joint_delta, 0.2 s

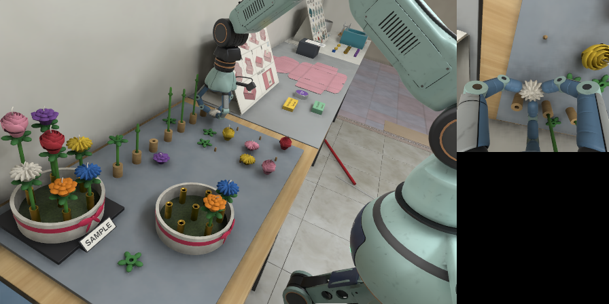R joints 20 45 80 5 46 -102, 536 -198 40, 1 0 -100, 19 98 1, 34, tips 0 -27 133, 21 12 133, -21 12 132. Torso joints 249. Base. Camera 186 638 512, 26 -79 -55, -89 -42 18

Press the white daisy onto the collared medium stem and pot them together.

R502461499497541502485t500503498i495497498m505498498
